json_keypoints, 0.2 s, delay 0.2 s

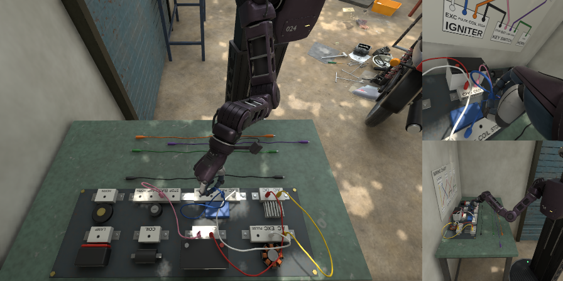R 525 -443 120, 33 1 -94, 36 -93 12, 2, tips 14 28 90, 16 48 92, 5 38 53, -8 36 47, -19 36 43. Base. Camera 704 -507 636, -54 17 -83, 31 95 0
{"arm": {"points": [485.3, -444.1, 233.4, 521.0, -433.3, 118.8, 528.7, -453.3, 121.4], "thumb": [14.3, 28.4, 90.4], "index": [15.6, 47.7, 91.7], "middle": [5.5, 37.6, 52.7], "ring": [-8.4, 36.2, 46.9], "little": [-18.5, 35.5, 42.8]}, "base": [0.0, 0.0, 0.000]}

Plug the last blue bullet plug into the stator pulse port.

{"arm": {"points": [560.5, -388.2, 209.3, 624.1, -365.2, 109.7, 628.9, -384.7, 110.3], "thumb": [18.3, 50.3, 75.2], "index": [20.7, 27.6, 76.7], "middle": [5.4, 37.6, 52.9], "ring": [-8.7, 36.1, 46.0], "little": [-17.8, 34.7, 42.7]}, "base": [0.0, 0.1, 0.000]}
